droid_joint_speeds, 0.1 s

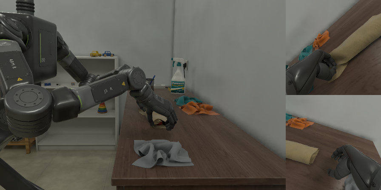R joints 42 43 -44 104 46 -60 53, 530 -155 853, 0 42 -91, 100 -1 0, 40, tips 15 20 124, 21 75 126, 4 75 125, -13 75 122, -27 77 109. L joints 32 35 -40 112 19 -80 45, 495 179 813, 4 0 -100, -100 1 -4, 1, tips 17 -46 118, 21 -61 123, 4 -63 123, -12 -67 122, -28 -69 109. Torso joints 276. Base. Camera 429 -964 1108, 5 98 -18, 100 -4 1

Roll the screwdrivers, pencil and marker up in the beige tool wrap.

[0.00, 0.00, 0.00, 0.00, 0.00, 0.00, 0.00, 0.59, 0.000, 0.000, 0.000, 0.000, 0.000, 0.000, 0.000, 0.000, 0.000, 0.000, 0.000, 0.000, 0.000, 0.000, 0.000, 0.00, 0.00, 0.00, 0.00, 0.00, 0.00, 0.00, 0.66, 0.000, 0.000, 0.000, 0.000, 0.000, 0.000, 0.007, -0.022, 0.007, 0.000, -0.012, -0.001, 0.000, 0.000, 0.000, 0.000, 0.000, 0.000, 0.00]
